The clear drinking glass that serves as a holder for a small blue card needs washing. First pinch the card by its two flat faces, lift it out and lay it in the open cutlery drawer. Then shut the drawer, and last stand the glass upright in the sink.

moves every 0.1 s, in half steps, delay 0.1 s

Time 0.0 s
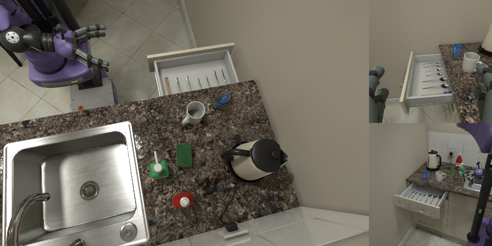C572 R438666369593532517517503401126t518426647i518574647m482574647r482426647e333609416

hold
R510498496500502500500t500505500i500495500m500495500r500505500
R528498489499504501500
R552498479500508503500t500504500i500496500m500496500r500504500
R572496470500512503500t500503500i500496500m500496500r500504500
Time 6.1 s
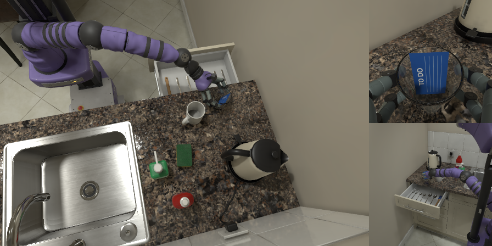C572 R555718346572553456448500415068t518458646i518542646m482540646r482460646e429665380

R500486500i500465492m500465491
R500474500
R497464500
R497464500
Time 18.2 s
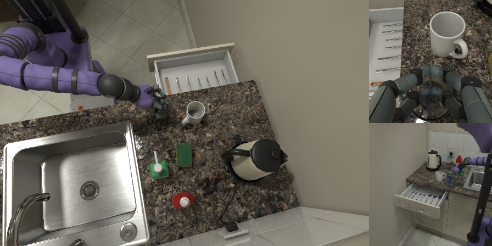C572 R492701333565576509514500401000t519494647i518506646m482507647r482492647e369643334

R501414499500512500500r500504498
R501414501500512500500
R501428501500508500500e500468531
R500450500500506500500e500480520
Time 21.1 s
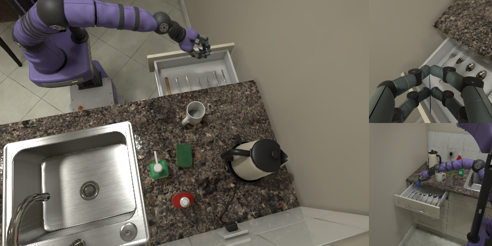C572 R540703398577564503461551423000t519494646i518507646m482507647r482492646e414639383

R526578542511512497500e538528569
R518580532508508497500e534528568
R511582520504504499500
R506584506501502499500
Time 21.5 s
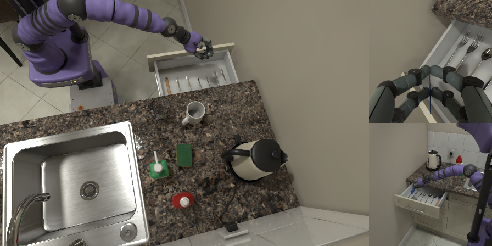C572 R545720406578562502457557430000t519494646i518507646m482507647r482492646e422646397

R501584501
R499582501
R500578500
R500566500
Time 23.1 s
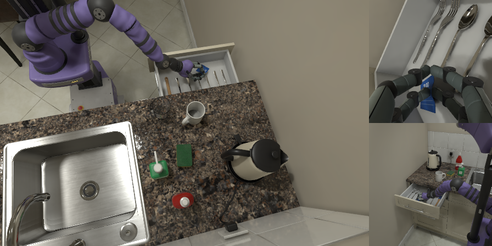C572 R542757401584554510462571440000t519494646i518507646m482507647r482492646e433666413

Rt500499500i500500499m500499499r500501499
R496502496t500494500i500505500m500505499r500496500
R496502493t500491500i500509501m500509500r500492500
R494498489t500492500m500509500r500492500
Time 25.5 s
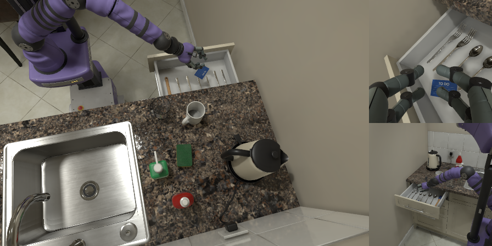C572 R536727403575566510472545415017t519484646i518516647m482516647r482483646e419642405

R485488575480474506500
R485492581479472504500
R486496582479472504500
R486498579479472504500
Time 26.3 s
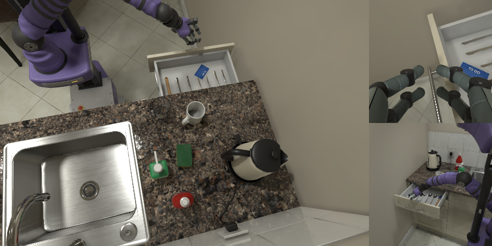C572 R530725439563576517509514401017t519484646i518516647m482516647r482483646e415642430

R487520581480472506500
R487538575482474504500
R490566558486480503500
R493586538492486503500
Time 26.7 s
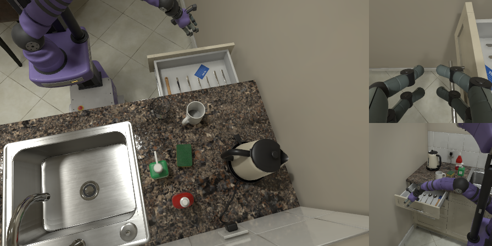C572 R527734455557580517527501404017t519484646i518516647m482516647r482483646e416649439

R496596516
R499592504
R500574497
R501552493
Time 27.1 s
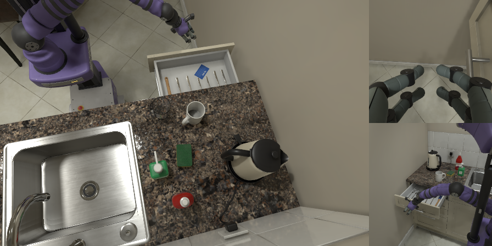C572 R527754457556581518530500405017t519484646i518516647m482516647r482483646e422658438

R503530486
R503514480500502500500
R504506470
R501504462501504499500
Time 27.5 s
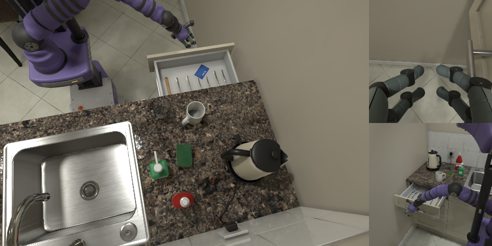C572 R528758452556581517529500404017t519484646i518516647m482516647r482483646e425660435

R497510449500510497500
R489520435500514497500
R488530418501518499500m500509502
R494528407501520499500m500511503
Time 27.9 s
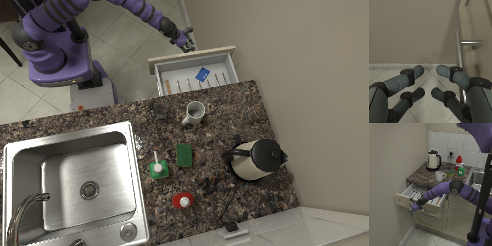C572 R526761440559580512520500402017t519484646i518516647m482509645r482483646e426657427

R505522407500520497500m500513503
R517510407501520496500m500510502
R522506407503520497500
R525504407501520496500m500506500
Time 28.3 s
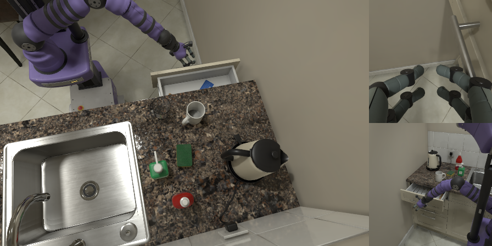C572 R529763420562578503505500400017t519484646i518516647m482518647r482483646e428658419

R525502407501520496500m500505500
R525500407501520496500
R525502407501522496500m500503500
R525502407500522497500
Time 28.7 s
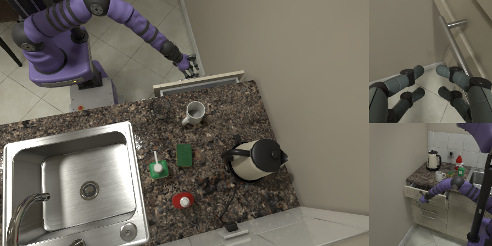C572 R534763401564577493489500401014t519484646i518514646m482520647r482483646e431662414

R525500409499520496500m500501499
R524500416499520496500i500506501m500499499
R520500426500518497500m500496500
R517500441500514497500i500509502m500496500
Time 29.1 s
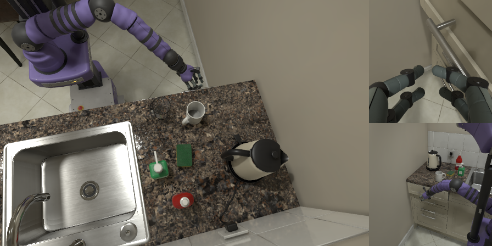C572 R539764384564575484476500403012t519484646i518512645m482520646r482483646e434669414

R513500456500510497500i500509502
R507500470500506497500i500509502
R503498486i500507502
R501498499500502500500i500499500
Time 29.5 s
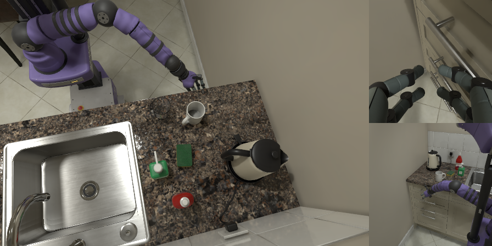C572 R540764377564574481471500404019t519484646i518519647m482517647r482483646e435671412

hold
Ri500499500
R499498501t500496500i500502499m500503500r500497500
R493488513t500491500i500508499m500509500r500491500
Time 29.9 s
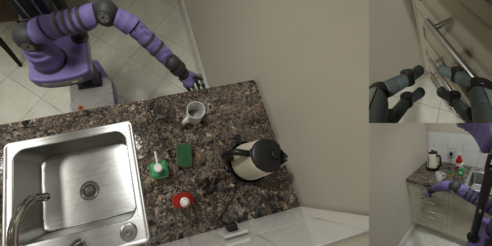C572 R540764377564574480470500405019t519483646i518518647m482517647r482483646e435672413

R485472524t500486500i500513500m500514500r500486500
R473450535t500484500i500517500m500517500r500483500
R465434538t500483500i500518500m500518500r500482500
R458418523t500483500i500518500m500518500r500482500
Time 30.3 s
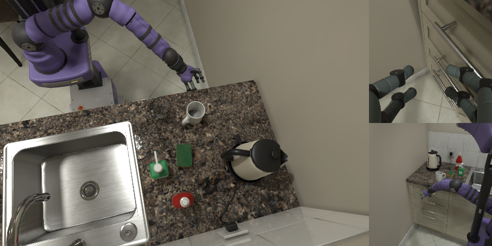C572 R535754384564574480470500405056t519464646i518535646m482535647r482465646e430661419

R455408503t500482500i500518500m500519500r500481500
R456404490t500484500i500517500m500517500r500483500
R458404489
R456406487500500503500
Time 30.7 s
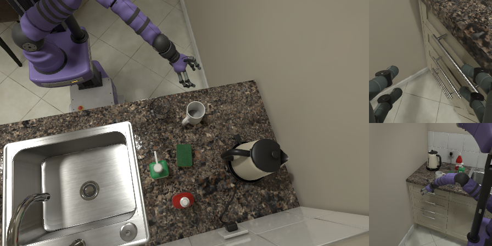C572 R525733383564574480470500405096t519444647i518556647m482556647r482444647e419644421

R455404486
R455404486
R455408483
R450414473501502501500
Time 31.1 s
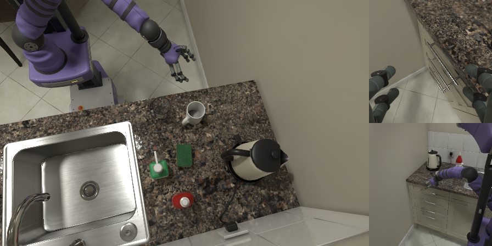C572 R515712380563575480470500405099t519442647i518558647m482557647r482443646e406631423

R448420462501506501500
R443432446500508503500e455466494
R442448434500508503500e460472486
R445468422500510500500
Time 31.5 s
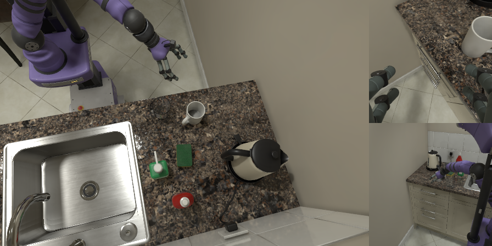C572 R503697369561576478466500406099t519442647i518558647m482557647r482443646e395622421

R446484412500512500500
R449496410499514501500
R452504410499514501500
R455506415500512500500
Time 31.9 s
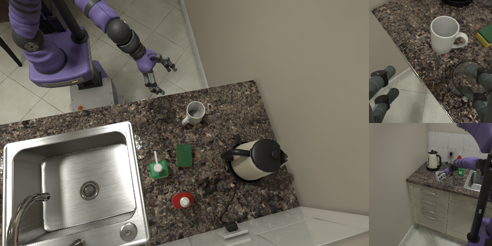C572 R491695349559576471456500410099t519442647i518558647m482557647r482443646e391619413

R459504425500510500500
R467504445500508500500
R482504465500506500500
R491502483
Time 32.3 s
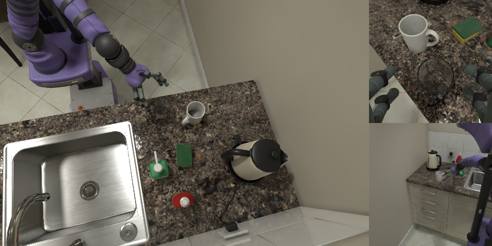C572 R483696336557576468451500413099t519442647i518558647m482557647r482443646e390618407

R497500494
hold
hold
R506514497t500501500i500499500m500499500r500501500
R514532494
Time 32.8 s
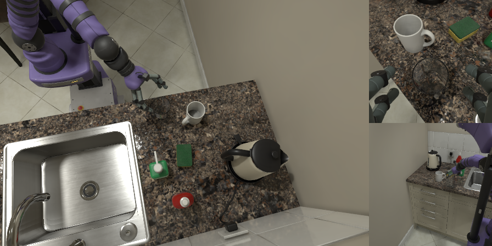C572 R483697336557576468451500413099t519442647i518558647m482557647r482443646e391618407

R520552489
R520562489
R514560491
R510554496
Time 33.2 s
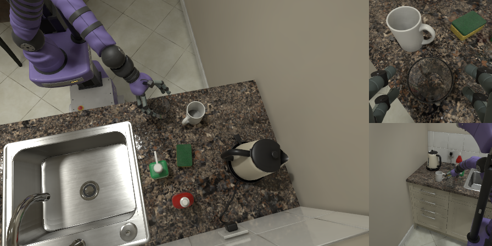C572 R487709333557576468451500413098t519443646i518557647m482557647r482443646e397622401

R506544497
R504532499
R501518499
hold
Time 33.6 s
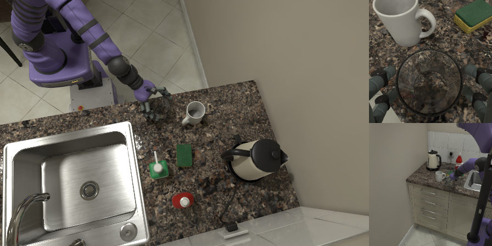C572 R489717333557576468451500413098t519443646i518557647m482557647r482443646e400624397

hold
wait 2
Rt500502500i500497500m500498500r500503500
Rt500504500i500495500m500496500r500506500
Rt500504500i500495500m500496500
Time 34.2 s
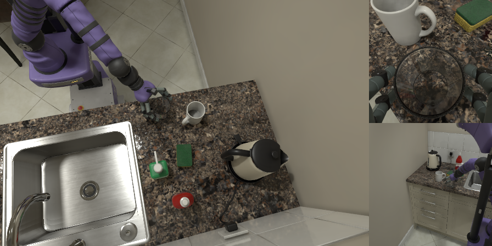C572 R489718332557576468451500413093t519445646i518555647m482555647r482446646e400624397

Rt500503500i500495500m500496500r500506500
Rt500502500i500495500m500496500r500506500
Rt500502500i500495500m500496500r500506500
Rt500503500i500495500m500496500r500506500
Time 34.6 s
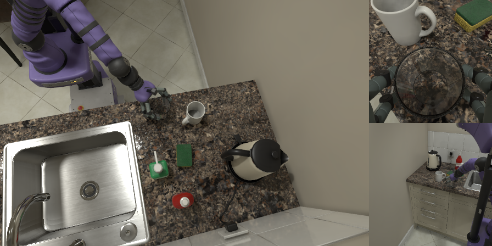C572 R489718332557576468451500413084t519449646i518549646m482550647r482453646e400624397

Rt500504500i500495500m500495500r500505500
Rt500504500i500495500m500495500r500505500
Rt500504500i500495500m500495500r500505500
Rt500504500i500495500m500495500r500505500
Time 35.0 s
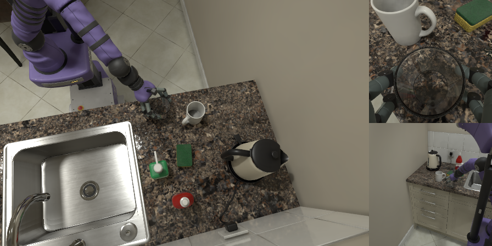C572 R489718332557576468451500413074t519453646i518543646m482545647r482458646e400624397

Rt500503500i500499500m500495500r500500501
Rt500505500m500495500r500499500
Rt500505500m500499500
Rt500501500i500499500m500499500r500501500
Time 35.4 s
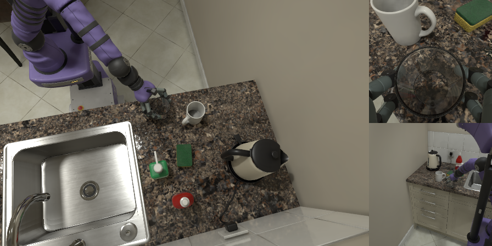C572 R489718332557576468451500413069t519457646i518543646m482542647r482458647e400624397

Rt500509499i500485498m500486498r500514498
Rt500518497i500472495m500472494r500527495
Rt500525495i500464491m500464490r500535491
R500496500
R500484500
R500468500i500465491
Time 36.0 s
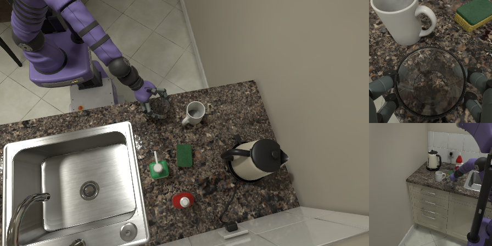C572 R489717332557576468451500413065t519460646i518541646m482540646r482461646e400624398

R499450501e493494533
R499440501
R500444503
R500456500
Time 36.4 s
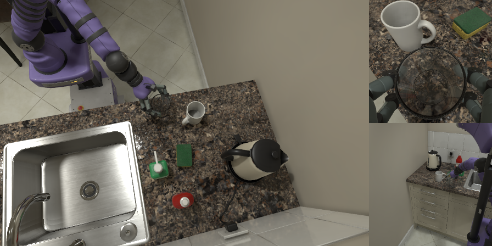C572 R489707333557576468451500413065t519460646i518541646m482540646r482461646e398622404

R500476500
hold
hold
R487498487500504500500
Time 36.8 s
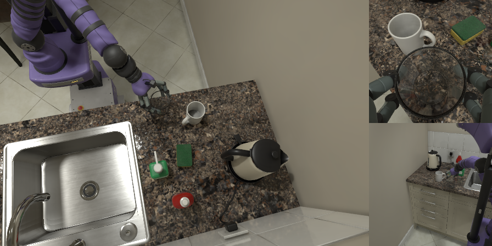C572 R489703333557576468451500413065t519460646i518541646m482540646r482461646e397622405

R474500472500510500500
R460500452500516500500
R449500438500522500500
R440502429500526500500
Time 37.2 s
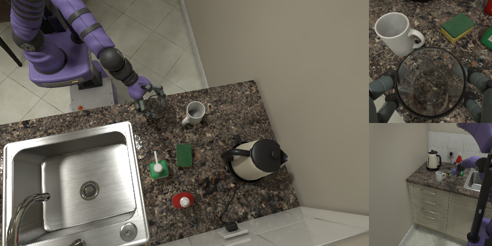C572 R482703325554576463443500418065t519460646i518541646m482540646r482461646e396621403

R436502425500528500500
R435502424499528501500
R435502424499528501500
R436502422500530500500
